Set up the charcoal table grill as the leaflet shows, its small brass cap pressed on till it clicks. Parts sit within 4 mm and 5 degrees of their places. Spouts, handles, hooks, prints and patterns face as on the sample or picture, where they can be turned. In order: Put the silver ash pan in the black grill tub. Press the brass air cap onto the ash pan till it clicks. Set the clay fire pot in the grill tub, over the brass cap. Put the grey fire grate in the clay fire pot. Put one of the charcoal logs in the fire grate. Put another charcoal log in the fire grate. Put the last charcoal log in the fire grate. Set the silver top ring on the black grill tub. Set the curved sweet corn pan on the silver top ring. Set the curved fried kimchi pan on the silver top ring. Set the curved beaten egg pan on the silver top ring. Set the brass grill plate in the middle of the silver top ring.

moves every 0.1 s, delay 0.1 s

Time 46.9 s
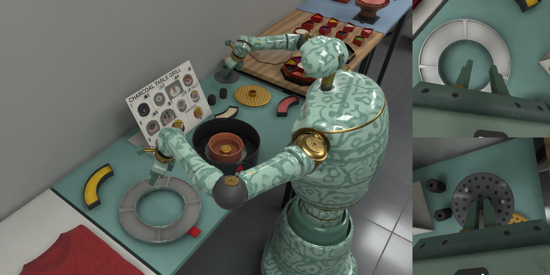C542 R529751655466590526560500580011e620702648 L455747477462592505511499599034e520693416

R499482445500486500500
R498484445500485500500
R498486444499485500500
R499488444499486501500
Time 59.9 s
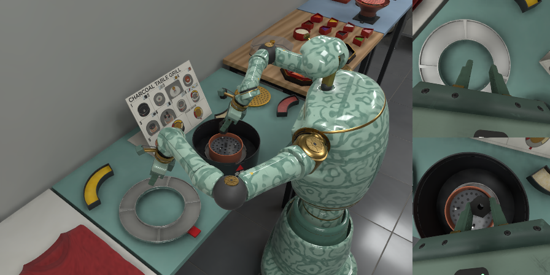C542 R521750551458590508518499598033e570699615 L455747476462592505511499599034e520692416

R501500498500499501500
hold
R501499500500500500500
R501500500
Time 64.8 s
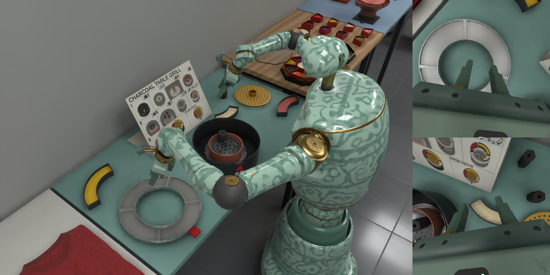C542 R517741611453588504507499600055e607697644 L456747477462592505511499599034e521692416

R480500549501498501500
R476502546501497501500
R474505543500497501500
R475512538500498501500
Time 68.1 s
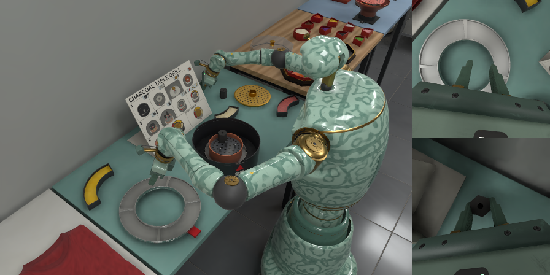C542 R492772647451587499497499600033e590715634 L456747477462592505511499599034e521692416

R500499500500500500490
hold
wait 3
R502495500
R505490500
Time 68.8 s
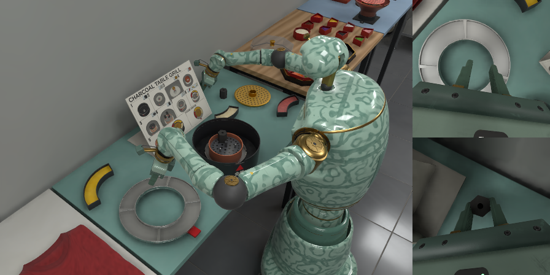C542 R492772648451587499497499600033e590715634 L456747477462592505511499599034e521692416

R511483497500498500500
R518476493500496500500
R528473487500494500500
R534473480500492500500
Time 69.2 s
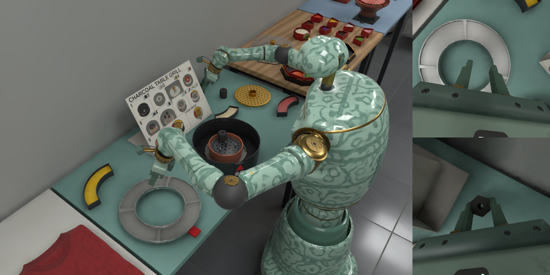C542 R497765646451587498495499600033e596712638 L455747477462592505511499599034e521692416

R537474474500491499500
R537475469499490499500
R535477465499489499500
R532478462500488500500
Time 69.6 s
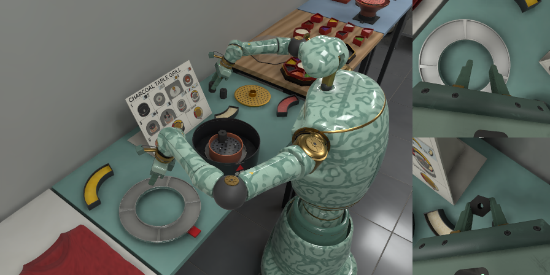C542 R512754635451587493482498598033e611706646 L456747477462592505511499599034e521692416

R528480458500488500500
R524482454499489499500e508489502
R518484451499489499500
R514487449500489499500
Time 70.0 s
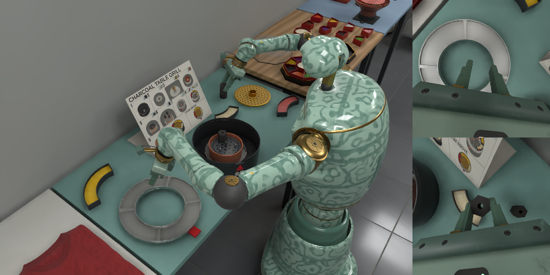C542 R525745615454587484464498593033e619701648 L456747477462592505511499599034e520692416

R510490448500489499500
R506491447499489500500
R503493446499490500500
R501495447500490500500
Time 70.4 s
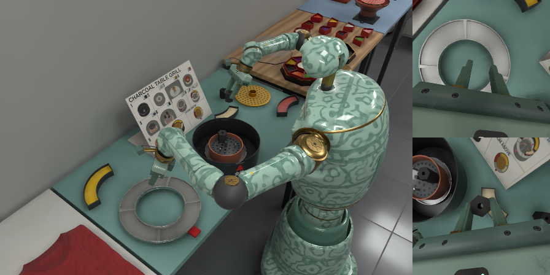C542 R529741592457587476449498586033e610699645 L456747477462592505511499599034e520692416

R501498449500490500500
R502500450499491500500
R504502451499491500500
R505505452500491500500
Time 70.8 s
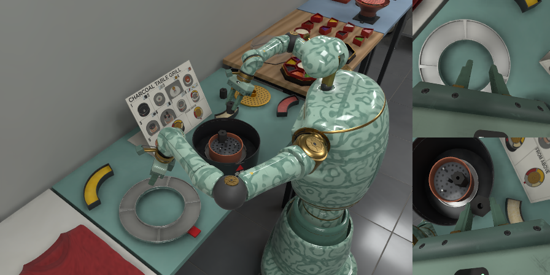C542 R529740569462588471438499578033e596699639 L456747477462592505511499599034e520692416

R506509454500491500500
R507511456500491501500e474503481
R508513461499492501500e478504482
R508514466499493500500e481508483
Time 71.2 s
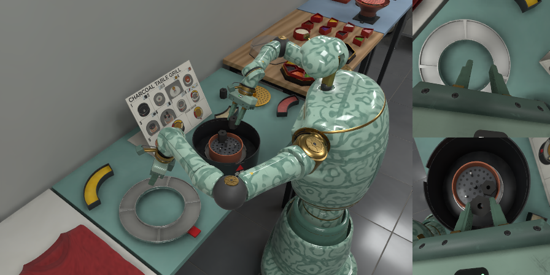C542 R531744551465588467428498570033e586700632 L455747477462592505511499599034e521692416

R507512476500495500500
R505508486500497500500
R503503494500498500500
hold
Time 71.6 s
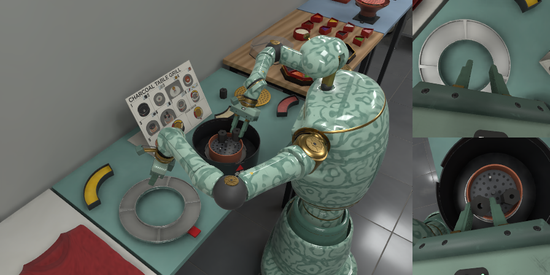C542 R534750539468588464423498564033e579703626 L456747476462592505511499599034e521692416

hold
R500502499499500500500
R499505498
R499508498
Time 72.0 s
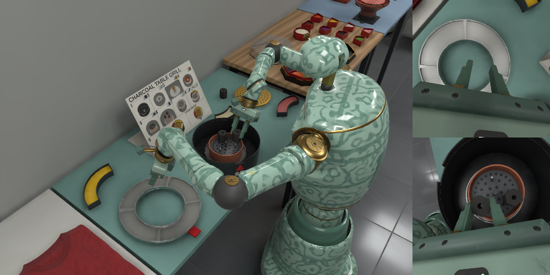C542 R534750539468587463423499563033e579703626 L456747477462592505511499599034e521692416

R499509498
R499510499499500500500
R500510500
R501509500
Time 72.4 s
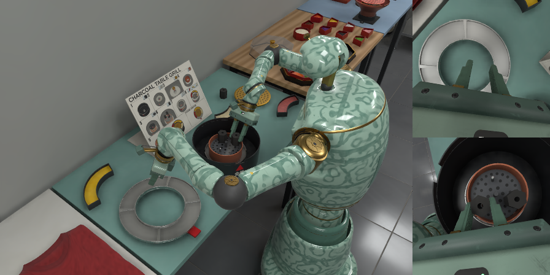C542 R533755538469587462423500563033e579707626 L456747476462592505511499599034e521692416

R500508500
R500508500
R501508500
R501506500
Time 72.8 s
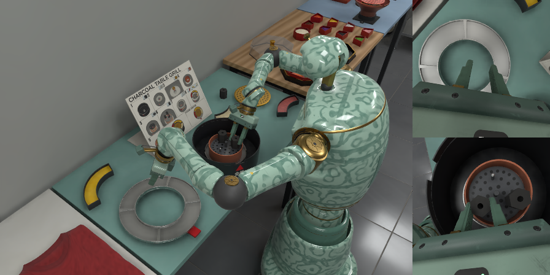C542 R533759538469587462423500563033e579709626 L456747476462592505511499599034e521692416

R500503500
hold
hold
R500501500500500500516
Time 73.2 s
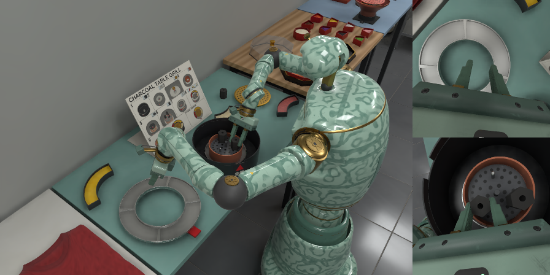C542 R533761538469587462423500563033e580710626 L456747476462592505511499599034e521692416

hold
hold
R501499499
hold
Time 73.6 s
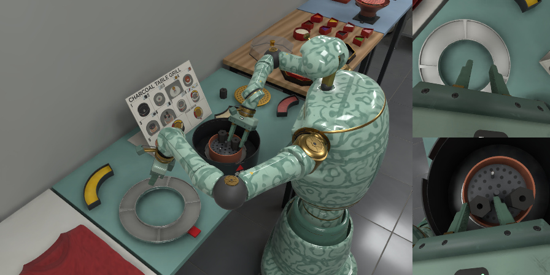C542 R533761539469587462423500563049e580710625 L456747477462592505511499599034e521692416

R501499500
hold
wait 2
R500495500
R500490500
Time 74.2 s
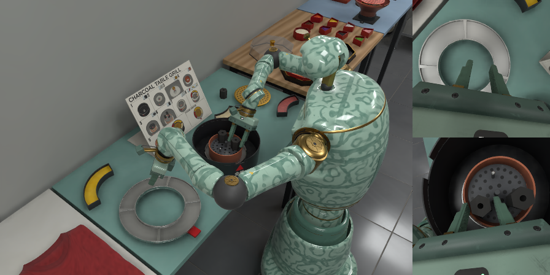C542 R533761538469587462423500563049e580710626 L456747477462592505511499599034e521692416

R501483501
R501478503501501500500
R500478513501504499500
R498480524501508499500
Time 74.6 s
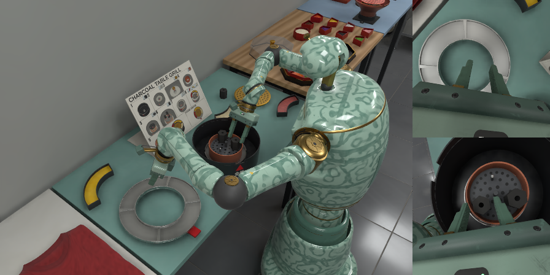C542 R533754539469587463423499564049e580706626 L456747477462592505511499599034e521692416

R497486537501512499500
R497492547501514499500
R497495553502516499500
R497497554502517499506
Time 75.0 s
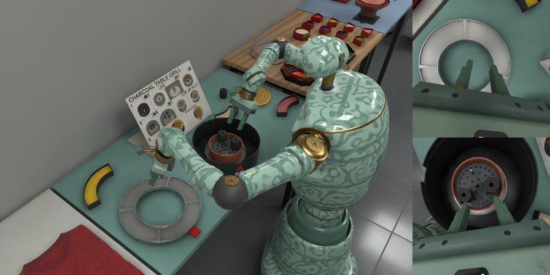C542 R532747558463588471437500578049e592701636 L456747477462592505511499599034e521692416

R497498553501517498500
R497500553501517498500
R497502554502516498500
R497503554502516498500
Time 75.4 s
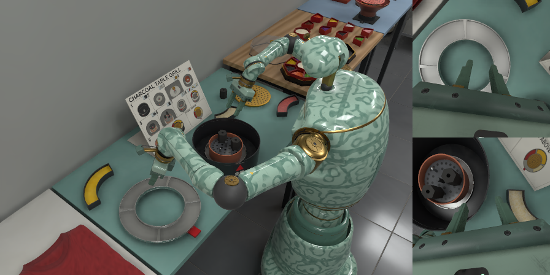C542 R531747579460589480456500590055e602701642 L456747477462592505511499599034e521692416

R497504552501516498500
R498506551501516498500e520498507
R498508550501516498500
R498508549501516498500
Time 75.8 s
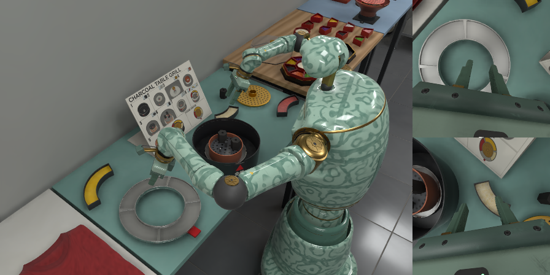C542 R529749605459591493483500599055e615701647 L456747477462592505511499599034e521692416

R498510547501515498500
R498510546501515499500
R498510544501514499500
R499511544501514498500
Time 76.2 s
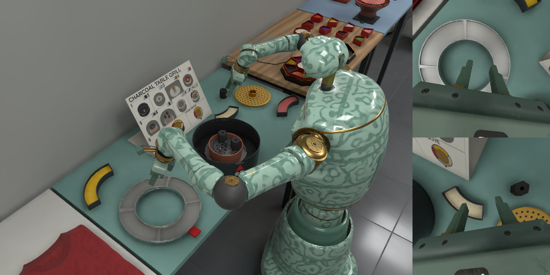C542 R528753624461592502503500600055e618702648 L456747477462592505511499599034e521692416

R499510541500513498500
R499509536500512499500
R499507526501509500500
R499504516501506500500
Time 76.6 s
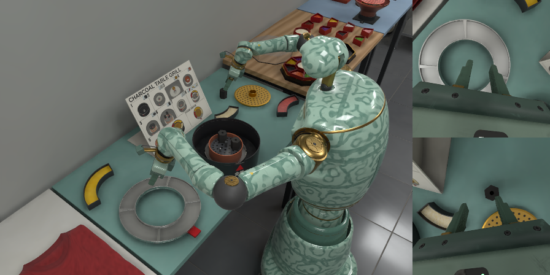C542 R528758644465593509525500597055e619704648 L456747477462592505511499599034e521692416

R500501508
hold
R501499500500500500500
hold
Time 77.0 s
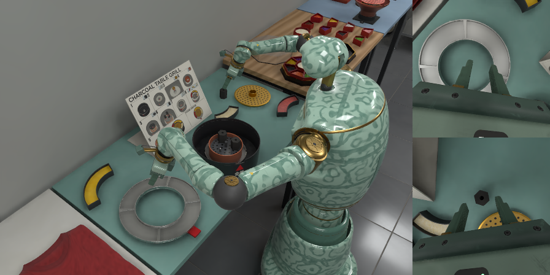C542 R528759647465593511528499596055e619704648 L456747477462592505511499599034e521692416

R500500499
R498503500
R497507501
R496512501
R495516501
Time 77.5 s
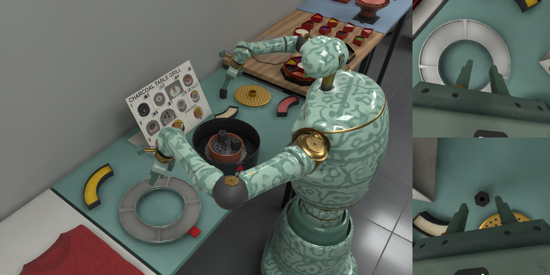C542 R526761647465593511528499596055e617706647 L456747477462592505511499599034e520692416

R496518501500499500500
R497518501
R499515501
R500512500500500501500
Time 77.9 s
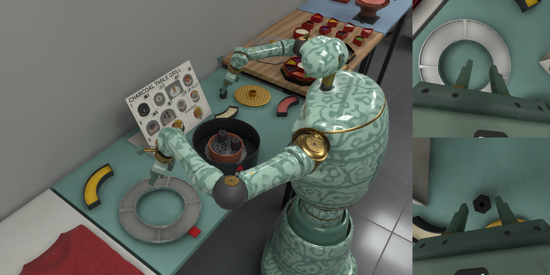C542 R525770648465593511527499596055e615709647 L456747477462592505511499599034e520692416

R501507499
R501504500
R500502500
hold
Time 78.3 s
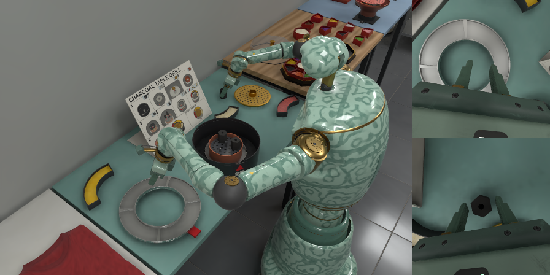C542 R525773648465593511527499596055e616710647 L456747477462592505511499599034e521692416

hold
R501499500500500500460
R501499500500500500460
R501499500500500500463
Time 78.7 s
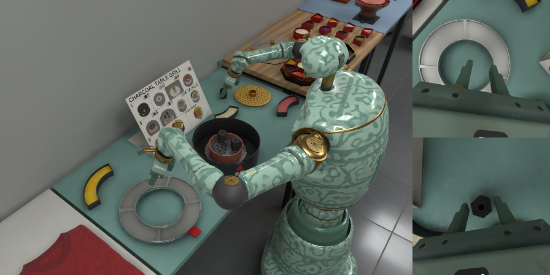C542 R525773648465593511527499596033e616711647 L456747477462592505511499599034e521692416

hold
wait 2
R500495499
R500488497500499500500
R500479490500497500500e500487501
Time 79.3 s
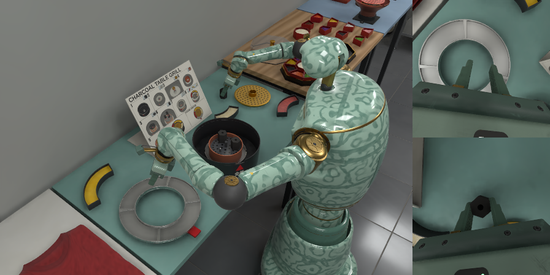C542 R525772648465593511527499596033e616710647 L456747477462592505511499599034e521692416

R499472480500494500500
R499467469500490500500
R498466460500487500500
R497467456500485499500
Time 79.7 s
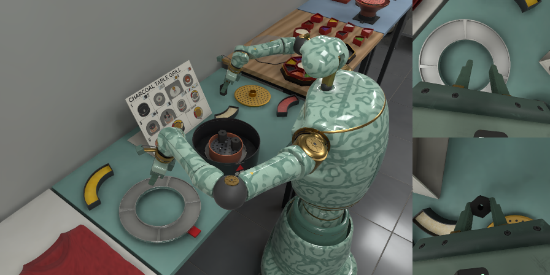C542 R524761639464593508518499598033e615704647 L456747477462592505511499599034e521692416

R497468454499485499500
R498470452499485500500
R498472451500485500500
R497474450500485500500
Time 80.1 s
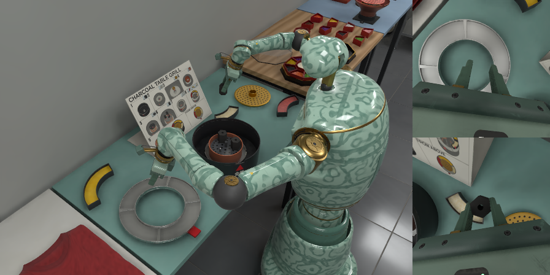C542 R523745616463593498493499600033e608697645 L456747477462592505511499599034e520692416

R497478448500485500500
R497483447500485500500
R497488446499485500500
R498494446499485500500
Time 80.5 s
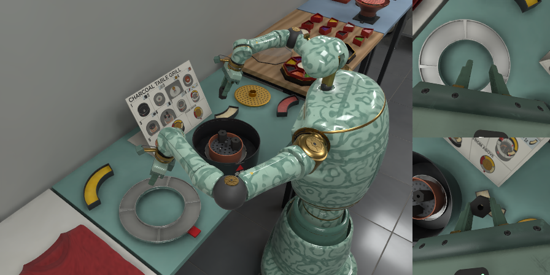C542 R521737596465593492473498596033e600693641 L456747477462592505511499599034e520692416

R498499447500485500500
R497503448500486500500
R497507449499487500500
R498511451499487500500
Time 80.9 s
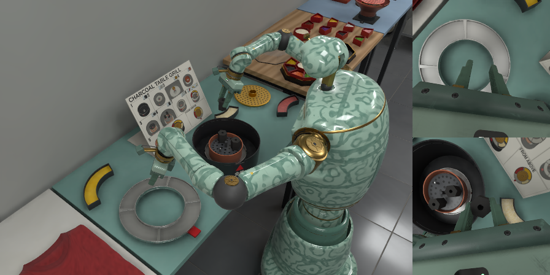C542 R520737572468593484452498588033e588692633 L456747477462592505511499599034e520692416

R499513454499487500500
R499514455500487500500
R498516456500487500500
R498516459499488501500
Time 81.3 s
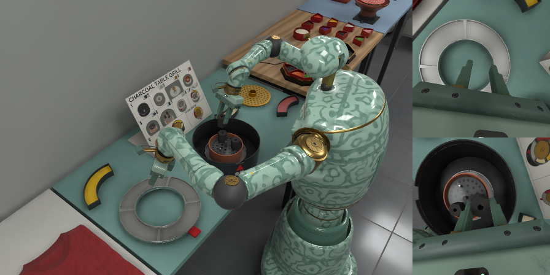C542 R519744548473594478434499575033e573696619 L456747477462592505511499599034e520692416

R499515464499490501500
R500511474500492500500
R500507483500495500500
R500503492
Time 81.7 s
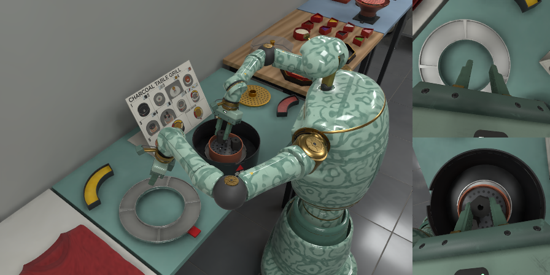C542 R518749535477594474424499565033e568699612 L455747476462592505511499599034e520692416

hold
hold
hold
hold
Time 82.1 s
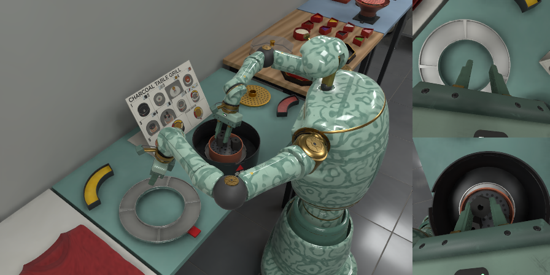C542 R518750533477593473423499564033e568700610 L456747477462592505511499599034e521692416

R500502499
R500505499500499501500
R499508499
R499510499
R500510499
